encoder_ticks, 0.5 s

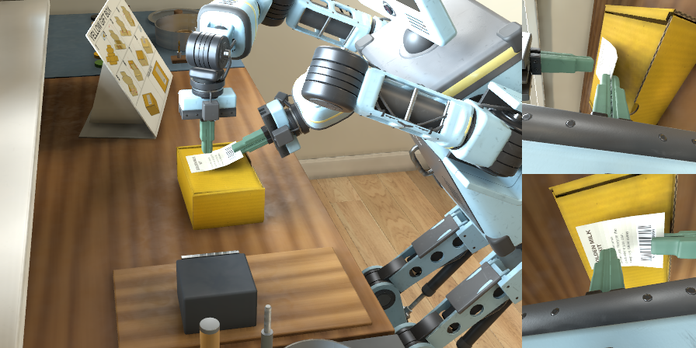R joints 148 12 -110 77 -64 81 -34, 576 -42 120, 2 2 -100, -100 -4 -2, 0. L joints 148 -4 -115 117 45 -95 39, 508 -45 107, 91 2 -41, -41 -1 -91, 0. Torso joints 298. Base. Camera 767 1348 823, -19 -86 -48, -98 20 2
3728,2186,799,2919,1315,2965,1663,0,3730,2005,745,3379,2561,972,2495,0,298,0,0,2048

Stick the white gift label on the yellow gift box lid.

3702,2199,785,2969,1286,2923,1695,0,3716,1997,735,3377,2551,967,2506,0,298,0,0,2048
